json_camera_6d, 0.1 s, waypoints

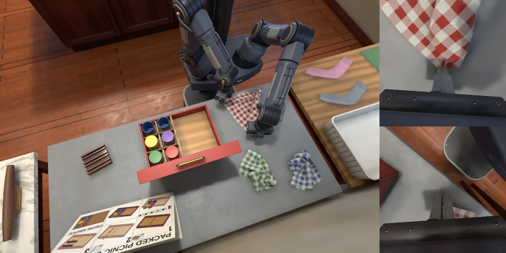R 172 -140 1037, 2 38 93, 47 -82 33, 2. L 322 44 967, 1 39 92, 100 7 -4, 0. Base. Camera 1730, -2 -38 -93
{"right": {"position": [0.172, -0.140, 1.037], "rotation": [-0.883, -0.428, 0.192, 0.469, -0.821, 0.326], "gripper": 0.002}, "left": {"position": [0.322, 0.044, 0.967], "rotation": [0.083, -0.920, 0.383, 0.996, 0.071, -0.044], "gripper": 0.000}, "base": [0.000, 0.000, 0.000]}

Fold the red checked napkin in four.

{"right": {"position": [0.172, -0.141, 1.036], "rotation": [-0.884, -0.424, 0.195, 0.466, -0.825, 0.320], "gripper": 0.000}, "left": {"position": [0.322, 0.043, 0.965], "rotation": [0.090, -0.921, 0.378, 0.996, 0.077, -0.048], "gripper": 0.000}, "base": [0.000, 0.000, 0.001]}
